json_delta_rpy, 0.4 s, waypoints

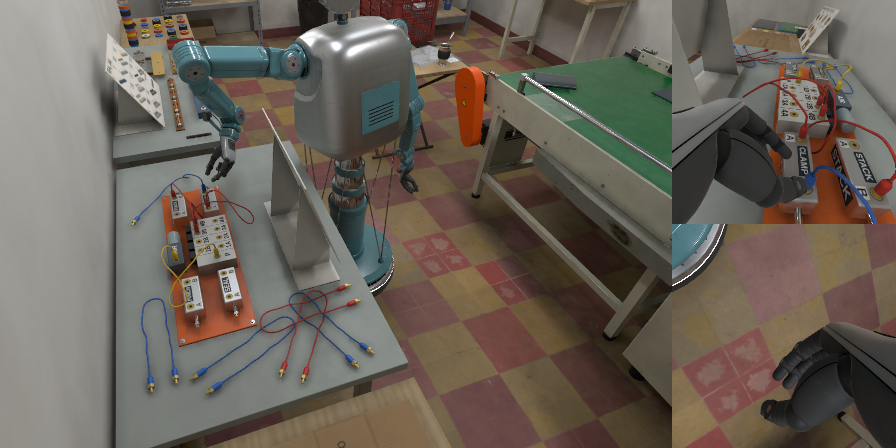R -21 -415 443, -68 -22 -70, 73 -11 -67, 25, tips 15 27 124, 21 67 125, 4 67 126. L 72 554 906, 4 74 -67, 100 1 7, 14, tips 14 -26 124, 15 -67 125, 6 -43 72. Base. Camera -1139 1018 1795, 57 -48 -67, -63 -78 2

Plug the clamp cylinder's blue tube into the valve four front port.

{"right": {"position": {"x": 0.0, "y": 0.1, "z": 0.0}, "thumb": {"thumb_x": 0.1, "thumb_y": -0.2, "thumb_z": 0.0}, "index": {"index_x": 0.0, "index_y": 0.2, "index_z": 0.0}, "middle": {"middle_x": 0.0, "middle_y": 0.3, "middle_z": -0.7}}, "left": {"position": {"x": 54.6, "y": 10.8, "z": 70.1}, "rotation": {"roll": -10.1, "pitch": 0.5, "yaw": 25.9}, "thumb": {"thumb_x": 0.4, "thumb_y": 0.2, "thumb_z": -0.2}, "index": {"index_x": 0.3, "index_y": 0.6, "index_z": -0.1}, "middle": {"middle_x": 0.0, "middle_y": -0.2, "middle_z": 1.2}}}
